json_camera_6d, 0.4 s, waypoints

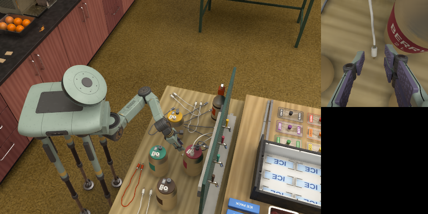R 134 253 2048, 52 59 62, -6 74 -67, 37. Base. Camera 1822, -4 -67 -75
{"arm": {"position": [0.134, 0.253, 2.048], "rotation": [0.853, -0.310, -0.419, -0.056, 0.745, -0.665], "gripper": 0.037}, "base": [0.000, 0.000, 0.000]}

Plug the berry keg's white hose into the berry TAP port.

{"arm": {"position": [0.139, 0.274, 2.068], "rotation": [0.865, -0.298, -0.405, -0.056, 0.744, -0.666], "gripper": 0.037}, "base": [0.000, 0.000, 0.000]}
